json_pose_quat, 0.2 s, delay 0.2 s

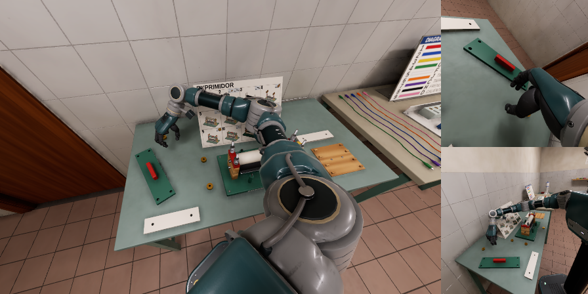R 586 -194 92, 0 0 -100, 13 99 0, 43, tips 15 18 125, 24 76 126, 6 76 125, -10 40 66, -22 39 59. Base. Head -43 52. Camera 111 -63 606, 45 -42 -79, -68 -73 0
{"arm": {"position": [0.586, -0.194, 0.092], "rotation": [0.001, -0.064, -0.998, 0.000], "gripper": 0.043, "thumb": [0.015, 0.018, 0.125], "index": [0.024, 0.076, 0.126], "middle": [0.006, 0.076, 0.125], "ring": [-0.010, 0.040, 0.066], "little": [-0.022, 0.039, 0.059]}, "base": [0.000, 0.000, 0.000], "head": [-0.751, 0.900]}

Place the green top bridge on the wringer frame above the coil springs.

{"arm": {"position": [0.585, -0.190, 0.094], "rotation": [0.001, -0.063, -0.998, 0.002], "ring": [-0.010, 0.041, 0.066], "little": [-0.021, 0.039, 0.058]}, "base": [-0.025, 0.095, 0.000]}
